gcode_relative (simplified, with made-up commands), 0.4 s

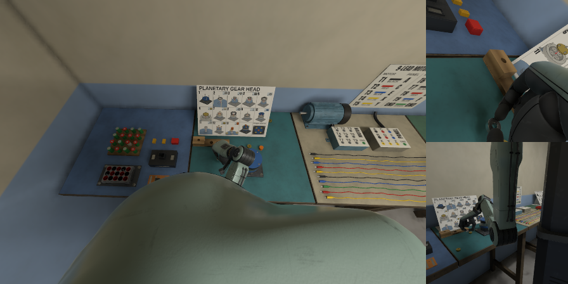R 431 -176 918, 4 1 -100, 97 26 4, 6, tips 22 37 129, 24 71 131, 8 52 80, -13 49 71. Base. Camera 94 -22 1712, 48 -17 -86, -33 -94 0

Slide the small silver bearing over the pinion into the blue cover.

G91 G1 X-34.3 Y-60.4 Z57.2 A0.1 B0.1 C-15.0 S0.0
M100 (middle) 0.0 0.7 -1.0
M100 (ring) 0.0 0.5 -0.9
